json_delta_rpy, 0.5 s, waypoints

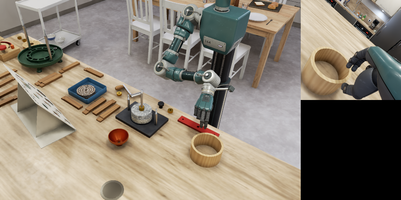R 473 211 131, 32 15 -94, 89 30 35, 35, tips 15 21 124, 24 72 126, 6 72 125, -10 40 66, -21 39 60. Base. Camera 1364 598 1020, -61 -49 -63, -64 77 2

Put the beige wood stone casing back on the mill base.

{"arm": {"position": {"x": -5.5, "y": 28.3, "z": -9.1}, "rotation": {"roll": -1.5, "pitch": -1.4, "yaw": 2.0}, "thumb": {"thumb_x": 0.1, "thumb_y": -0.4, "thumb_z": 0.0}, "index": {"index_x": 0.1, "index_y": 0.2, "index_z": 0.0}, "middle": {"middle_x": 0.0, "middle_y": 0.2, "middle_z": 0.1}, "ring": {"ring_x": -0.7, "ring_y": 0.2, "ring_z": -0.3}, "little": {"little_x": 0.3, "little_y": -0.4, "little_z": -0.3}}}
